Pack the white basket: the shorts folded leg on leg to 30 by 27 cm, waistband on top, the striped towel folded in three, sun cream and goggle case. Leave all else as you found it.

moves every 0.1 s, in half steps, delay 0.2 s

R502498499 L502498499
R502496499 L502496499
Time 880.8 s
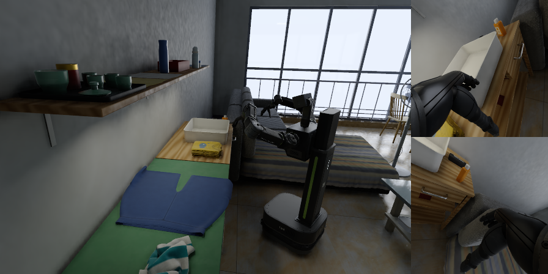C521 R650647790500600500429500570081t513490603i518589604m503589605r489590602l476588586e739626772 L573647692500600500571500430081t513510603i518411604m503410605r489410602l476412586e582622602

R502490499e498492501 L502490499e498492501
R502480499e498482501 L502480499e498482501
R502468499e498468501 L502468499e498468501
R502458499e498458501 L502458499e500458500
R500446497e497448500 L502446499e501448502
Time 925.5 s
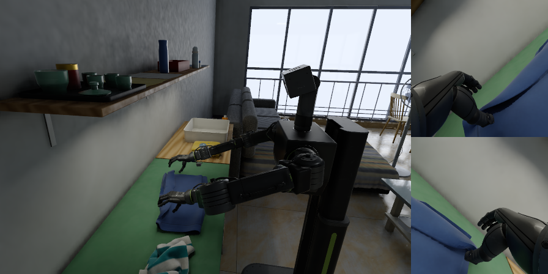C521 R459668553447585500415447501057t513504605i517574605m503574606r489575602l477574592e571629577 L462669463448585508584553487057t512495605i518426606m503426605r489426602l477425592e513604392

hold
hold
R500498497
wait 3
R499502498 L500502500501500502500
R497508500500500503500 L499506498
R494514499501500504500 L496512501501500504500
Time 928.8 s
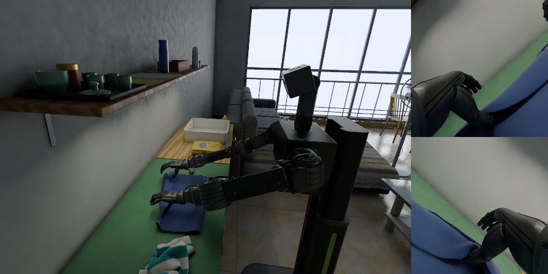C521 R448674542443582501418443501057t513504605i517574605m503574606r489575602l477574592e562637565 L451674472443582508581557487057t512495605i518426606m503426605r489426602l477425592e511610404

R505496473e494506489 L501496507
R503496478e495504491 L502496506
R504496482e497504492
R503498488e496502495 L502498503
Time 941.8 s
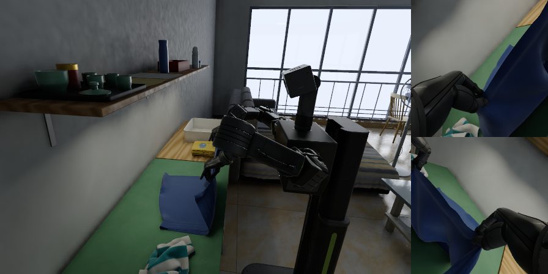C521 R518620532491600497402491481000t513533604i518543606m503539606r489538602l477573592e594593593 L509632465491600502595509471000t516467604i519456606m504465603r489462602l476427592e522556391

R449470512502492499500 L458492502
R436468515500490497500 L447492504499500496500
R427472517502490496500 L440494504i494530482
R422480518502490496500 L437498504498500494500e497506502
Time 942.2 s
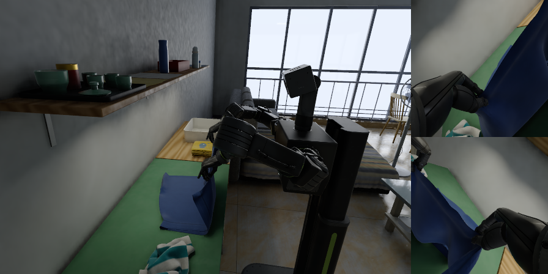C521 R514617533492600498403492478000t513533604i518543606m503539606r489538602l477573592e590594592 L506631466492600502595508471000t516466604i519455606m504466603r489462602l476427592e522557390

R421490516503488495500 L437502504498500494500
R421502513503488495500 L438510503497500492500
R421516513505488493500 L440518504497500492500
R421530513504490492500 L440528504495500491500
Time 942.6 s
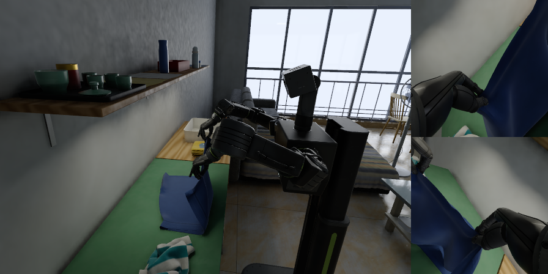C521 R502614535495600498404495473000t513534604i519544606m503539606r489538602l477573592e580595590 L496630468495600502596505471000t516466604i520455606m504466603r489462602l476427592e521558390

R423542515504490492500e442510475 L440534504497500490500
R424552514505490491500 L441540503497498490500
R427556514505490491500 L443544502497498490500e480530526
R430558512507490492500 L447546501496500488500
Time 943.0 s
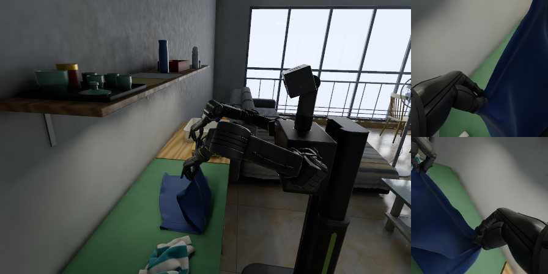C521 R491617536499600499405499467000t514534604i519544606m503539606r489538602l477573592e570597586 L488633469500600500596500471000t516466604i520455606m504467603r489462602l476427592e519561392

R433558512507492492500 L452548500496500488500
R436560512507492492500 L454546500496500488500
R439560513507492492500 L457546501497500490500
R440562511507492492500 L459546499497500490500
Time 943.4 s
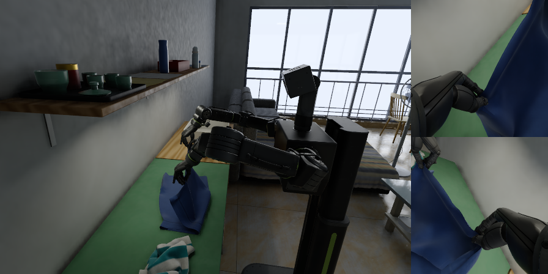C521 R479627538506600501408505462000t514534604i519544606m503539606r489538602l477573592e562599582 L479640470507600498595492471000t516465604i520455606m504467603r489462602l476427592e516565396

R445564510507492492500 L460548501495500491500
R446566509507492492500 L463552501494500489500
R449570510507492492500 L464552500494500489500
R449574510505492493500 L467554500497500490500
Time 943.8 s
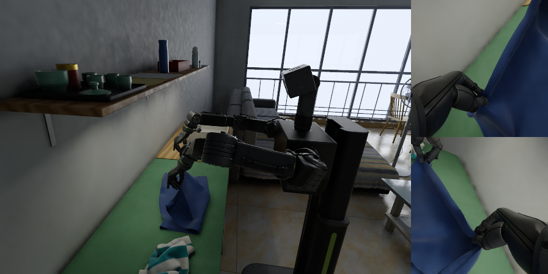C521 R469637540510599504410511458000t514534604i519544606m503539606r489538602l477573592e554602576 L473647472513599496595486471000t517465604i520454607m504467603r489462602l476427592e513571400

R451576508505494493500 L469554499497500490500e488542533
R457572506505494493500 L473554498497500490500
R462568507506494495500 L478550497495500491500
R472558507506496495500 L482544496497500492500
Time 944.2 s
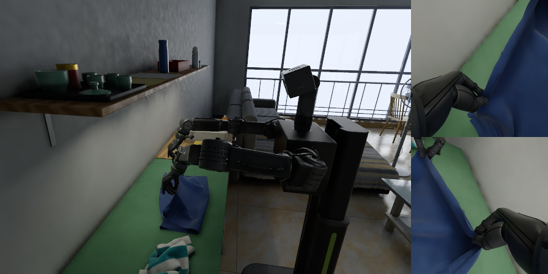C521 R461648541515599506413516454000t514534604i519544606m503539606r489538602l477573592e547606568 L467655473520598494594480471000t517465604i520454607m504467603r489462602l476427592e511577404

R479546506 L488534497
R488528504504498499500 L493522495t503461471
hold
hold
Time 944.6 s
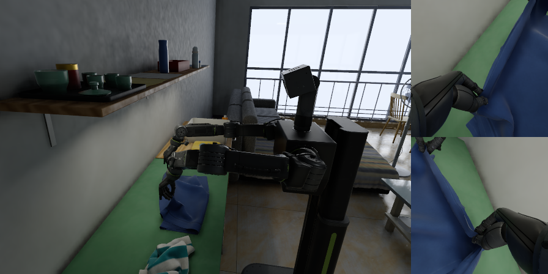C521 R456657541518598508414520452000t514534604i519544606m503539606r489538602l477573592e541608561 L464662473524597493592475472000t517465604i520454607m504467602r489462602l476427592e510583408

R501502504503500500500
L501502494
hold
hold
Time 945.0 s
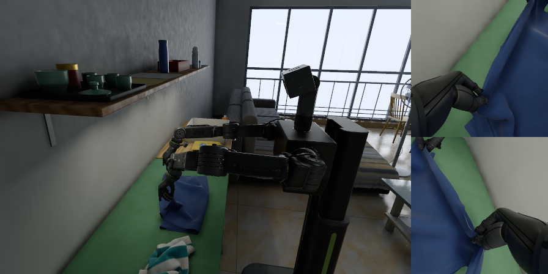C521 R455659541518598509415520452000t514534604i519544606m503539606r489538602l477573592e540609559 L464663473524597493592474471000t517465604i520454607m504467602r489462602l476427592e510584409

R510490503501502502500 L509494493
R520482500500502503500 L517486492500500503500
R533470497499504506500 L527472489501500507500
R543460494498506507500 L537462489502500509500
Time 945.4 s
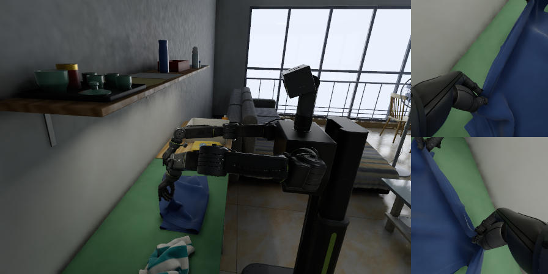C521 R455659541518598509414520452000t514534604i519544606m503539606r489538602l477573592e540609559 L463663473524597493592474471000t517465604i520454607m504467602r489462602l476427592e510584409

R554450491496508508500 L546454487503500510500
R560444489496510508500e551482559 L551448488503500510500
R564442488496510508500 L554446488504500512500
R566440486496510508500 L557446488503500513500e516452469
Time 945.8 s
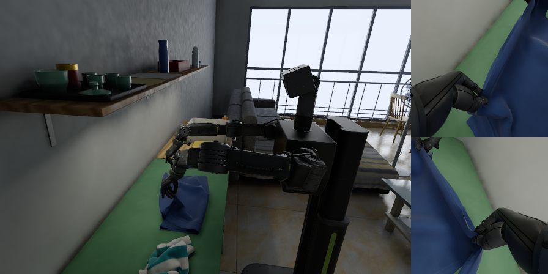C521 R460654540515599508412517455000t514534604i519544606m503539606r489538602l477573592e546608566 L468658473520598494593479471000t517465604i520454607m504467602r489462602l476427592e511579405

R566440486496510508500 L557448488503500513500e517452474
R566438486495510509500 L557450488501500512500e519454475
R567438488495510509500 L557452488503500510500e519460475
R567438488496510508500 L557454488503500510500
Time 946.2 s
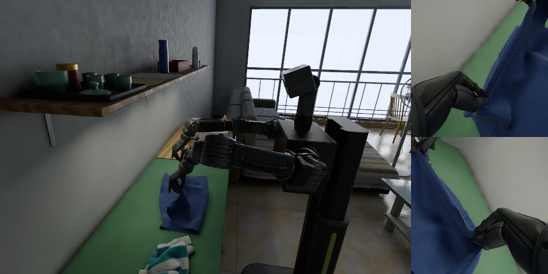C521 R468647538511599505410512459000t513534604i519544606m503539606r489538602l477573592e554605575 L475651471514599496594485471000t517465604i520454607m504467602r489462602l476427592e513571400

R567436488496510508500 L555454490503500510500
R564434488496510508500 L554452488504500512500
R564432488495510509500 L554452488504500512500
R565432489495510509500 L555452490504500512500
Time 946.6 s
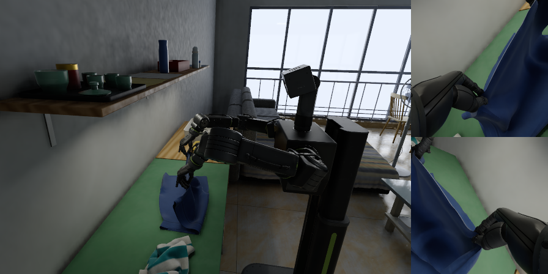C521 R479636536505600502407506464000t513534604i519544606m503539606r489538602l477573592e562602581 L484643470507600497595492471000t517465604i519454607m504467602r489462602l476427592e516565396

R565432489495512509500 L555456490503500510500
R565432489497512510500 L555458490503500510500e520468487
R567438488496510508500 L553464489503500510500
R570442488498510507500 L553470489502500509500
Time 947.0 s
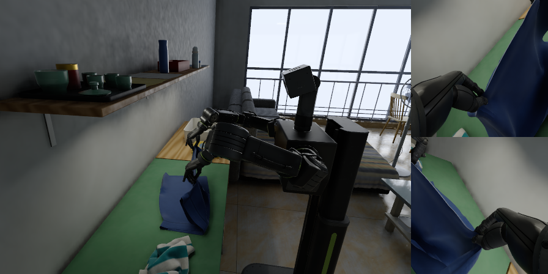C521 R487627535500600500405500469000t513534604i519544606m503539606r489538602l477573592e570599586 L491636469501600500596499471000t517465604i519454607m504467602r489462602l476427592e519560392

R574450487498510504500 L553478489
R576458486500510503500t507540471e542472515 L554484491e508490497
R580468485500510500500e547468514 L553492489e507486499
R576478486500510500500 L547500491500500500500
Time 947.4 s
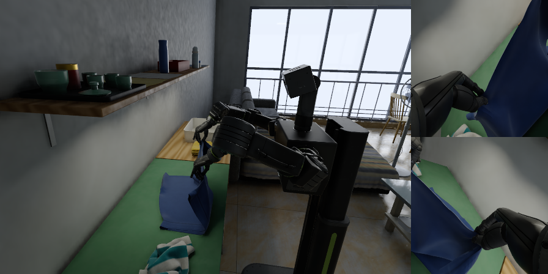C521 R499617533495600499403495475000t513534604i519544606m503539606r489538602l477573592e576596589 L500630467496600501596505471000t517465604i519454607m504467602r489462602l476427592e522556390

R545502493 L525514493
R506528498 L499530498
R471550505 L474542503
R452562507500500497500 L460550504500498497500
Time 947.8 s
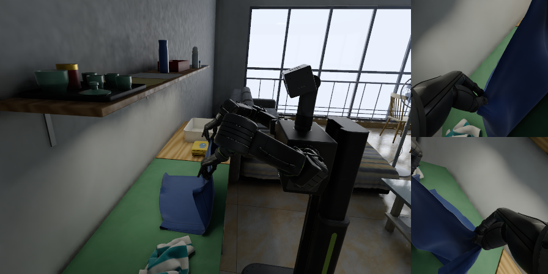C521 R509613531494600499402494480000t513534604i519544606m503539606r489538602l477573592e583592591 L507630466495600501596505471000t517465604i519454607m504467602r489462602l476427592e523555390

R445564508501500494500 L452550504499496496500
R445564508502500493500 L452548504498494494500
R445564508501500492500 L451546506497494492500e482528519
R445564508501500492500 L451544506498494491500e483528521
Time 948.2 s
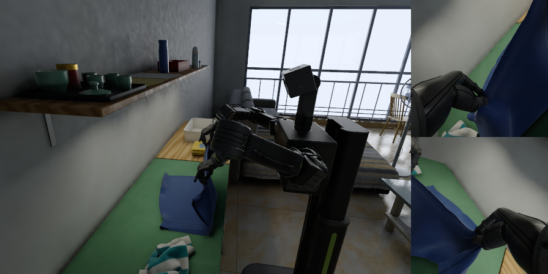C521 R504622532496600499402496481000t513534604i519544606m503539606r489538602l477573592e581595590 L502637467496600501596504472000t517465604i519454607m504467602r489462602l476427592e519559392

R442564507501500492500 L451546506498496491500e483528521
R442562507502500493500 L452546504498496491500
R442562507502500493500 L452546504498496491500
R441560509504500492500 L452546504499496493500
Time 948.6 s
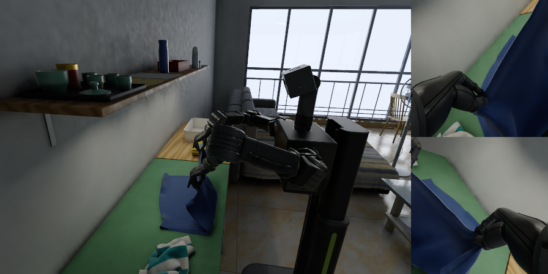C521 R495632534501600499402501480000t513534604i519544606m503539606r489538602l477573592e574599588 L494644468501600499597499475000t517465604i519454607m504467602r489462602l476427592e517564395

R441560509504500492500 L454546506499496493500
R439560507502500493500e448518470 L455546505499496493500
R439560507502502493500e448522467 L455546505498498491500
R439560507502502493500e449526464 L455544505498498491500
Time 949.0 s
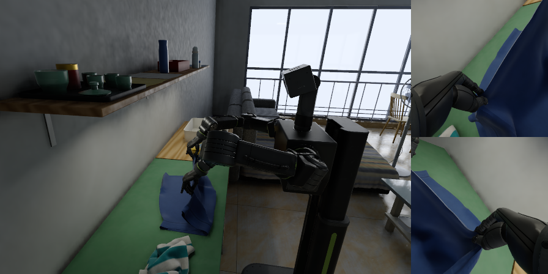C521 R486642535506600500402506480000t513534604i519544606m503539606r489538602l477573592e567602584 L487651469506600498597494477000t517465604i519454607m504467602r489462602l476427592e514569398

R439560507504500492500 L454544506498496491500
R439560507504500492500 L454544506498496491500
R439560507504500492500 L452544504498496491500
R439560507503500490500 L452546504498496491500
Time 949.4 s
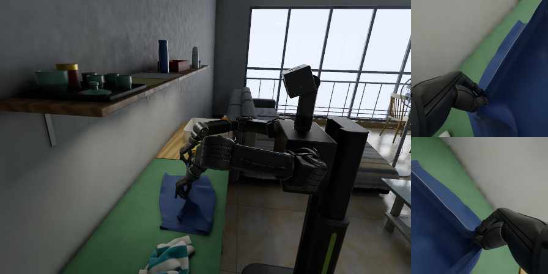C521 R477651537511599501402511481000t513534604i519544606m503539606r489538602l477573592e560606579 L480658470511599497597489478000t517465604i519454607m504467602r489462602l476427592e512574401

R439560507503500490500 L452544504499494488500e490538536
R439560507503500490500 L454544506499494488500
R442556507503500490500 L457540503497494487500
R447552506504500492500 L460536504499494488500
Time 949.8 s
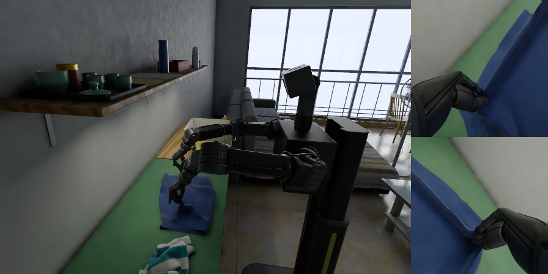C521 R467661538517599502403517480000t513534604i519544606m503539606r489538602l477573592e551610572 L473665472517599496597483481000t517465604i519454607m504467602r489462602l476427592e510580406

R455542505504500492500 L467530503500494490500
R467532503 L476524501499496493500
R481518502 L484514500
hold
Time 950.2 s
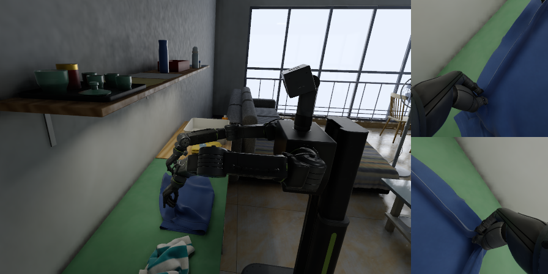C521 R458669539522597503405522480000t513534604i519544606m503539606r489538602l477573592e543612562 L467671473524597496596476484000t517465604i519454607m504468602r489462602l476427592e509586411

hold
hold
hold
R497500500502502499500 L496502498499500498500
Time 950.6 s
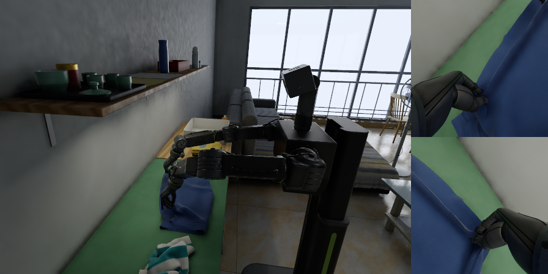C521 R456672540523597504405524481000t513534604i519544606m503539606r489538602l477573592e540613558 L465673473526597496595474485000t517465604i519454607m504468602r489462602l476427592e509589412

R493504501 L492504499500500497500
R484508502 L484508500498500494500e497532510
R477514503500500497500 L477514500498500491500
R472516504502500496500 L473518501498500491500
R472518504 L470520501500500490500
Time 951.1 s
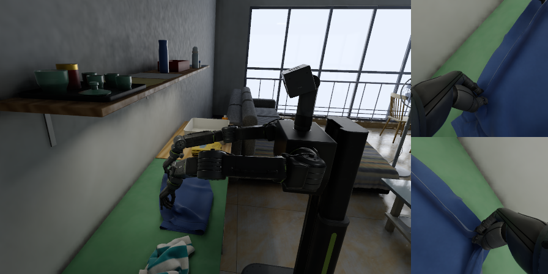C521 R455673540524597504405524481000t513534604i519544606m503539606r489538602l477573592e539613556 L464674473527596496595473485000t517465604i519454607m504468602r489462602l476427592e509590413

R477516503502500496500 L476516501501500492500
R486512501 L482510499499500493500
R493506501 L492506499
hold
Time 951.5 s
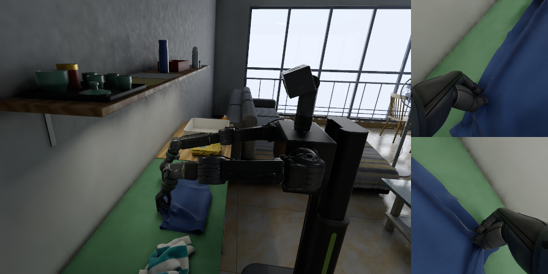C521 R450676540526596504405527481000t513534604i519544606m503539606r489538602l477573592e534613546 L459677474532595495593467485000t517465604i519454607m504468602r489462602l476427592e509596417

hold
hold
hold
hold
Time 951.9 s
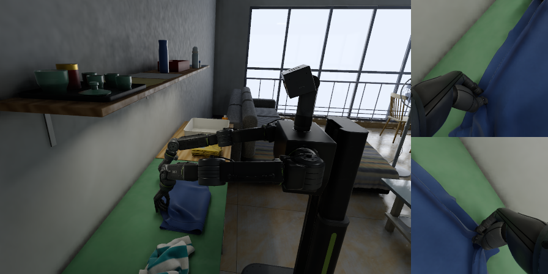C521 R448677541527596504406527481000t513534604i519544606m503539606r489538602l477573592e531612540 L458678474534594494593465485000t517465604i519454607m504468602r489462602l476427592e509598418

R504496499501500502500t505536476i496475487m502490493r500503500 L499498496t502465476i495528485m500502497r500497501
R504494499t502515492i499494497m500506499r499510501l500497500 L498496497500500503500t499486492i498508496m499488502r499491501l501502500
R504494499501500504500t500488500i499516501m500522501r499525501l500498500 L498496497501500504500t496513500i499488499m499475503r499477501l500502500
R504492499t499476501i500522499m500525500r499524501l500496500 L498494497t496525501i499481499m499468503r498473500l500503500
R504494499499500506500t499471501i498523498m501521499r500517500l500500499 L499494498501500504500t495530502i498479498m500472502r500479500l500501499
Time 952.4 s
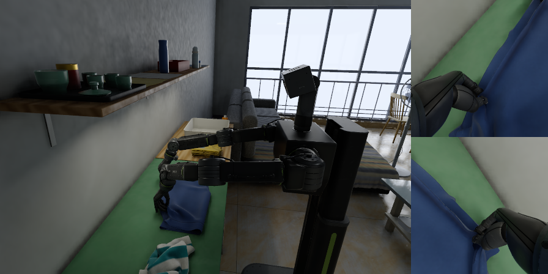C521 R448677541527596505405527482000t514536603i519546606m503542605r489543603l477571593e531612540 L458677474534594494593466485000t517463603i519451607m504463602r489457603l477428593e509598418

R503494498t499483501i499513498m501512499r501506499l500502499 L499494498501500504500t498518501i499487499m500485500r500491499l500499499
R503494498499500506500t500495500i499504500m501505500r501505499l500503498 L499494498501500504500t500506500i499496499m500496500r502497499l501500499
R502494499l499503498 L499494498501500504500
R502494499499500506500l499503498 L499494498501500504500t500499500i500501500l500501500
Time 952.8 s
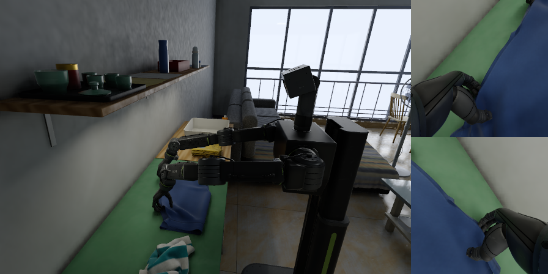C521 R448676541524597505405525482045t513510604i517568605m503567605r489564603l478567594e532613542 L457677474531595495594468485046t512490604i517432605m503432605r488433603l476429592e509598418

R502494499l499503498 L498494501501500504500t500499500
R500494497498500504500l499503498 L498494501502500506500
R503494498498500504500l499503498
R503494498l499503498 L499496498501500504500
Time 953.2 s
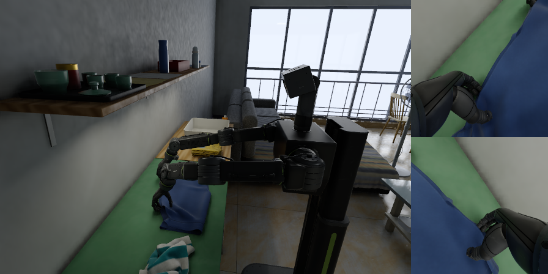C521 R447675541522597504404522481044t513511605i517568606m504568605r489567602l478567594e533613544 L456676474529595495594470485044t513489604i517433605m503432605r490432602l477430592e509597417

Rl499503498
Rl499503498
Rl499503498
Rl499503498
